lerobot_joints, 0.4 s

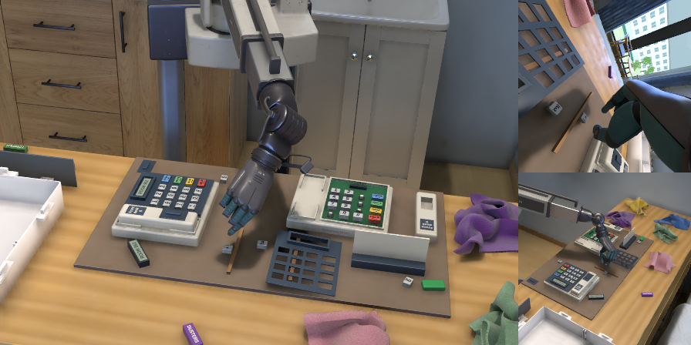R joints -5 80 129 -43 -58 28, 728 -61 79, -14 -45 -88, 96 -29 -1, 11, tips 15 26 122, 15 69 123, 6 36 87, -8 31 78, -18 32 70. Torso joints 711. Base. Camera 1986 -190 1025, -83 12 -54, 12 99 3
{"j1.pos": -4.6, "j2.pos": 79.7, "j3.pos": 128.9, "j4.pos": -42.5, "j5.pos": -57.5, "j6.pos": 28.0, "grip.pos": 12, "thumb_x.pos": 15.2, "thumb_y.pos": 26.2, "thumb_z.pos": 121.8, "index_x.pos": 15.1, "index_y.pos": 68.8, "index_z.pos": 123.0, "middle_x.pos": 5.9, "middle_y.pos": 36.0, "middle_z.pos": 87.1, "ring_x.pos": -8.5, "ring_y.pos": 31.1, "ring_z.pos": 78.2, "little_x.pos": -18.2, "little_y.pos": 31.9, "little_z.pos": 70.3, "t1.pos": 711.4, "forward.pos": 0.0, "left.pos": 0.0, "turn_left.pos": 0.0}

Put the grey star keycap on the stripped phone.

{"j1.pos": -4.1, "j2.pos": 78.2, "j3.pos": 135.6, "j4.pos": -44.7, "j5.pos": -56.2, "j6.pos": 29.1, "grip.pos": 12, "thumb_x.pos": 15.2, "thumb_y.pos": 25.9, "thumb_z.pos": 121.8, "index_x.pos": 15.2, "index_y.pos": 69.4, "index_z.pos": 123.1, "middle_x.pos": 5.9, "middle_y.pos": 36.0, "middle_z.pos": 87.2, "ring_x.pos": -8.4, "ring_y.pos": 31.2, "ring_z.pos": 77.3, "little_x.pos": -17.6, "little_y.pos": 32.2, "little_z.pos": 70.1, "t1.pos": 711.5, "forward.pos": -0.1, "left.pos": -0.2, "turn_left.pos": 0.0}
